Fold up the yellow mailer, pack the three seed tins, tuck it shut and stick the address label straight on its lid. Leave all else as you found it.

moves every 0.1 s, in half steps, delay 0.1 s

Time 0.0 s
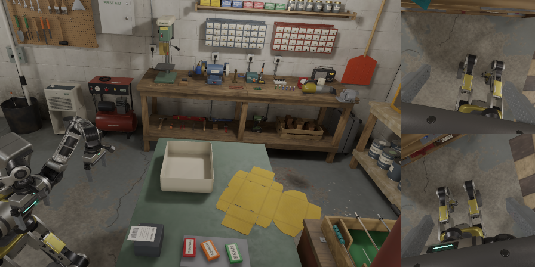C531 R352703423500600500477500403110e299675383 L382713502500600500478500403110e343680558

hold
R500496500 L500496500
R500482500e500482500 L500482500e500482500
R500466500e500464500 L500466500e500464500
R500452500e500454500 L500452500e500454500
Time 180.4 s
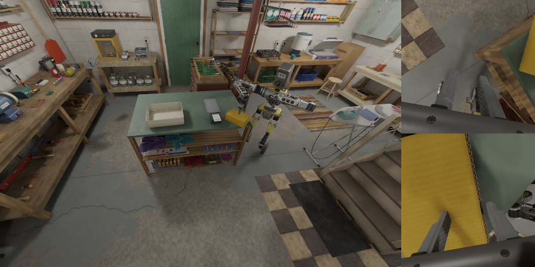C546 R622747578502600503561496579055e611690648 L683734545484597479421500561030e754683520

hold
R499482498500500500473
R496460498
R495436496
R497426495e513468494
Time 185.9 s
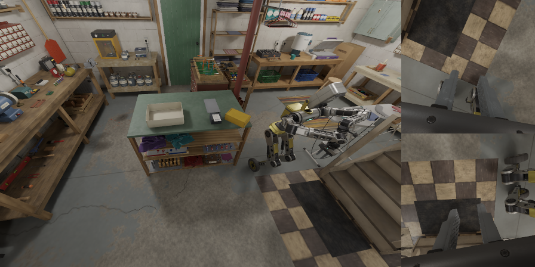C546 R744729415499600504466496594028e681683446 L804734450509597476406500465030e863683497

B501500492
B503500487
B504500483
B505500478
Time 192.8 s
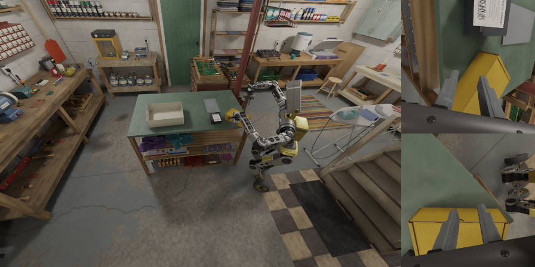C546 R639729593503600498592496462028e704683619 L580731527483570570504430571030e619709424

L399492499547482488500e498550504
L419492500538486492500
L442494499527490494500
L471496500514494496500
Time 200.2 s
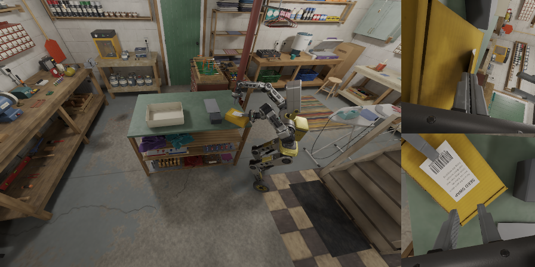C546 R601721579498599485405494470028e673676589 L621742561419532549474405520000e640672491

R472504504499564496500
R473504503499564496500
R474504505498562497500
R474504505498562497500
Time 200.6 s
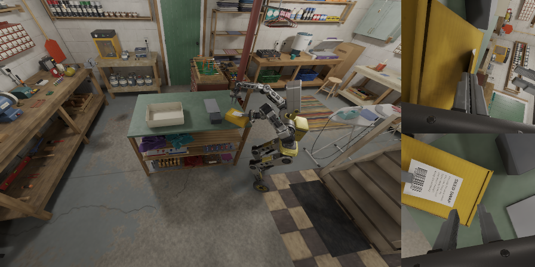C546 R596721580495599487401496511028e670678585 L621742561419533549474405520000e640672491

R481514500499562496500e487518494
R490526492499558496500e500510512
R507542486499540498500
R525550479500520500500
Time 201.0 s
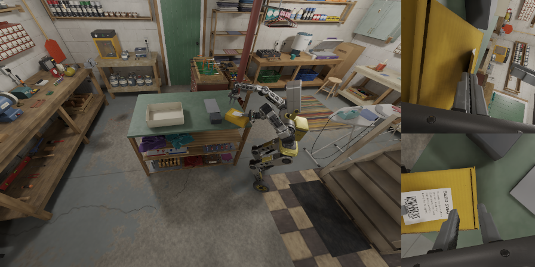C546 R592726580492599489418500557028e669681586 L621742561419533549474405520000e640672491

R532550477
R529542479
R519526485
hold
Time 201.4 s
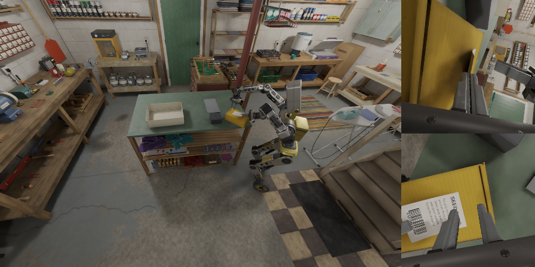C546 R597735575491599490420499561028e674678592 L621742561419533549474405520000e640672491

R502502499499500498500
hold
hold
R501514497
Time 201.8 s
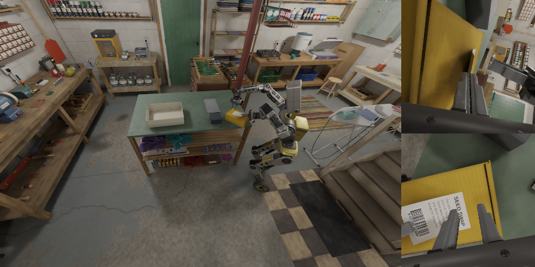C546 R598736575492599489421500561028e674678592 L621742561419533549474406520000e640672491

R504534495
R505546497
R506546498
R503540498
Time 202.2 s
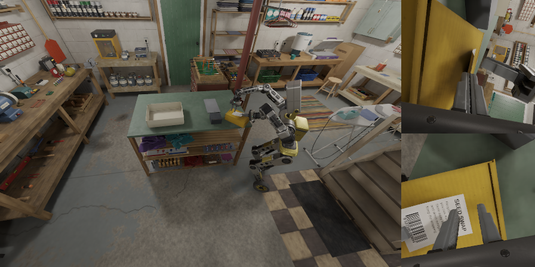C546 R599742574492599489420500561028e674680594 L621742561419533549474406520000e640672491

R502532499
R500520500
hold
hold
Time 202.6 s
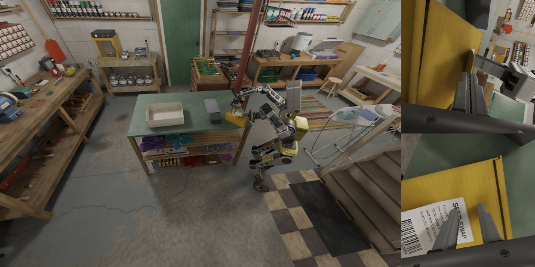C546 R600747574492599489421500561029e674682595 L621742561419532549474405520000e640672491

L500502500502500499515
hold
L500500500500500500500
hold
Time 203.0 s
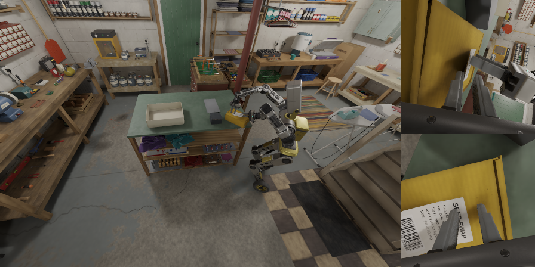C546 R600747574492599489421501561029e674682595 L621742561419532549474405519015e640672491

hold
hold
L503500498499500498500
L515494490497500495500
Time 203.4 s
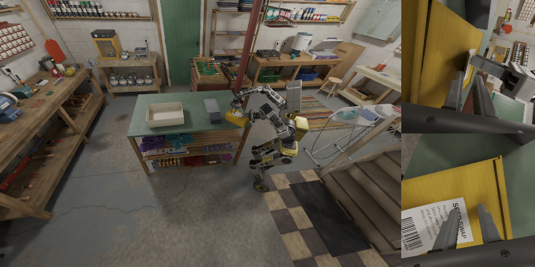C546 R600747574492599489421501561029e674682595 L621742561419532549474405520015e640672491

L528488484493500490500
L541482475491498482500
L550480470485498474500
L549480468477498465500
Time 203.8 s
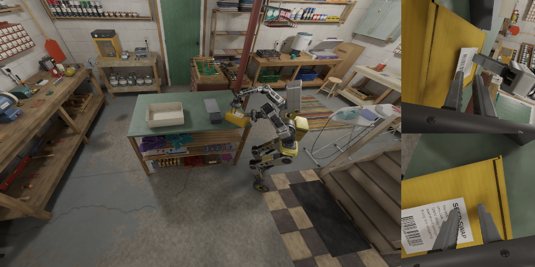C546 R600747574492599489421501561029e674682595 L629739556422543546465410525015e640667485

L548480471473498458500
L549480473472498454500
R502506499 L546482475476498456500
R508484495 L535486480481500467500
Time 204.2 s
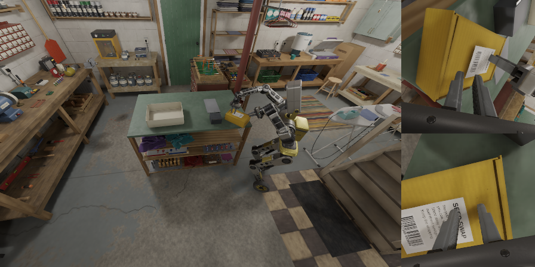C546 R600747574492599489421500561028e674682595 L639734550439572534440430540015e638663475

R522466483 L522492486486500478500
R550464463 L512496492
R569486448
R563512454
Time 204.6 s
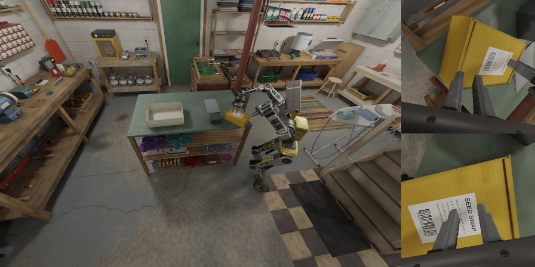C546 R607742568492599489420500561028e680674597 L643732547450582528432443545015e637664473

R542528470
R521536484
R507532496
R500520500
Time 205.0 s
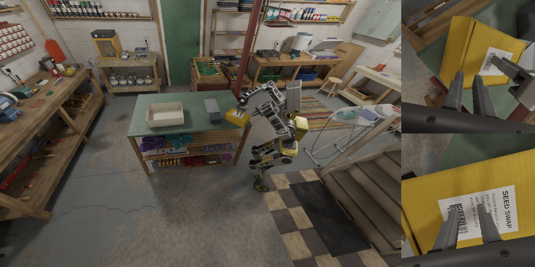C546 R615747562492599489421500561028e682673598 L643732547450582528432442545015e637664473

R500508500
R500482500
R496452505
R483424514
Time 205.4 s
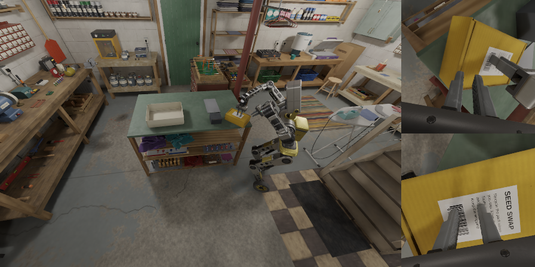C546 R615745562492599489420500561028e683672598 L643733547450582528432442545015e637664473

R466424525
R447442539
R433458548
R431468552
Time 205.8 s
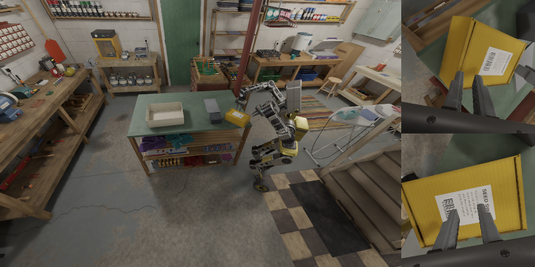C546 R606731569492599489420500561028e679673594 L643732547449582528432442545015e637664473

R437472546
R450480537
R466486525
R484494513
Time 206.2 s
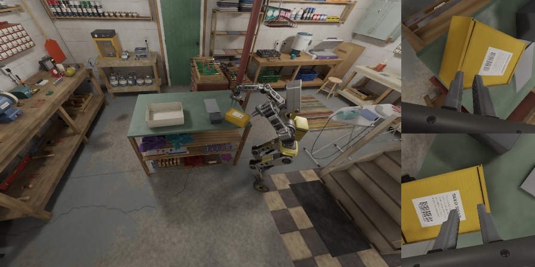C546 R595726577492599489420501560028e671679588 L643732547449582528432442545015e637664473

R495498503
hold
hold
R514488515500500500540 L500488481500500500540
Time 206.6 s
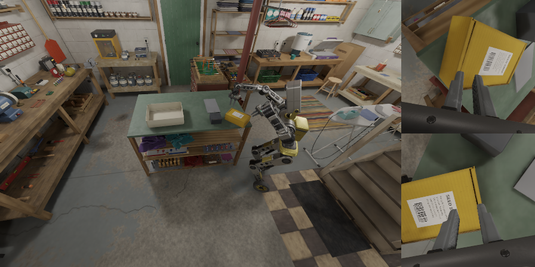C546 R593725579492599489420500561028e669680586 L643732547449582528432442545015e637664473

R530472531500500500540 L502472458500500500540
R545454547501500502540 L505456435500500500540
R552448554501500502522 L505450423500500500525
R547456550 L503456431
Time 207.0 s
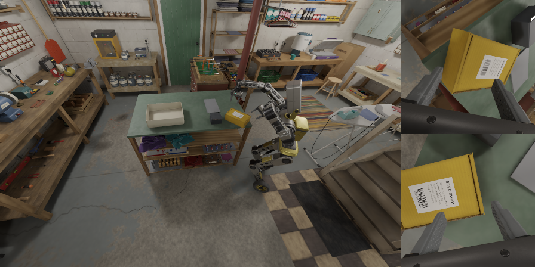C546 R601717587491599489420499560080e678674593 L644724535449581528432442545080e636661459

R536468536 L502470451
R518484520499500498500 L501484476
hold
L499500498
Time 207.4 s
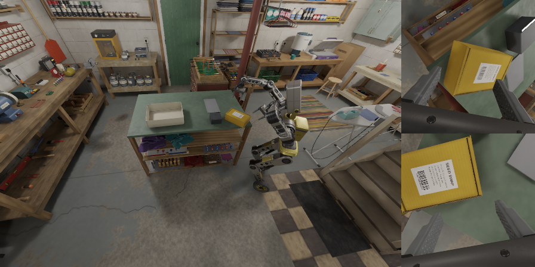C546 R606712592492599489420500561080e682673597 L644720528449582528432442545080e636660452

hold
hold
hold
R500500500
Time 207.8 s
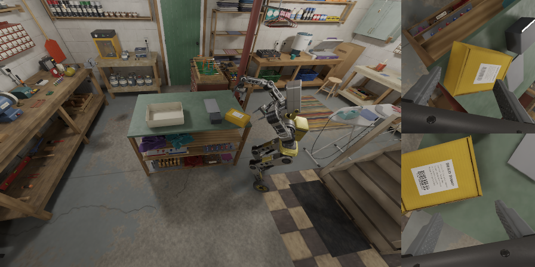C546 R606712592492599489420500561080e681673597 L644720528449582528432442545080e636660452

hold
hold
hold
hold
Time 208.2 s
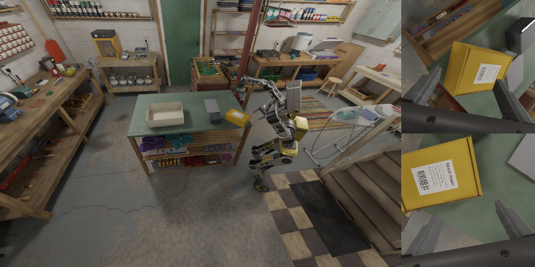C546 R606712592492599489420500561080e681673597 L644720528449582528432442545080e636660452

done
